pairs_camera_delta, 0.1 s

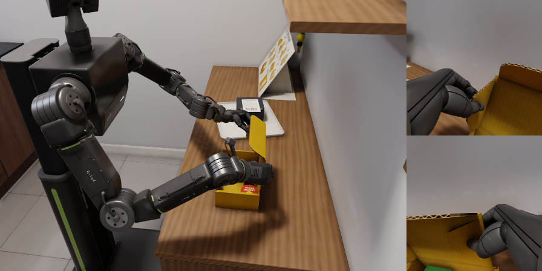R 182 98 993, 24 4 97, 96 14 -24, 0, tips 11 34 102, 17 46 104, 2 47 105, -10 48 99, -23 40 90. L 172 -17 1153, 60 78 -19, -78 50 -39, 0, tips 15 -34 105, 17 -49 106, 4 -44 105, -10 -44 101, -23 -43 92. Base. Camera 801, -2 -83 -56

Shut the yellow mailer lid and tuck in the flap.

R: position x=+0 y=+1 z=+1 rotation rx=-0.1 ry=-0.1 rz=+0.0 grip=-1 thumb thumb_x=+4 thumb_y=+26 thumb_z=-13 index index_x=-1 index_y=-20 index_z=-12 middle middle_x=+2 middle_y=-10 middle_z=-5 ring ring_x=+1 ring_y=-6 ring_z=-3 little little_x=+3 little_y=+5 little_z=+2 | L: position x=-2 y=+0 z=+3 rotation rx=+0.0 ry=+0.8 rz=+0.6 grip=+3 thumb thumb_x=+0 thumb_y=+2 thumb_z=+0 index index_x=+0 index_y=-2 index_z=+0 middle middle_x=+0 middle_y=-3 middle_z=+0 ring ring_x=+0 ring_y=-3 ring_z=+0 little little_x=+0 little_y=-3 little_z=+0
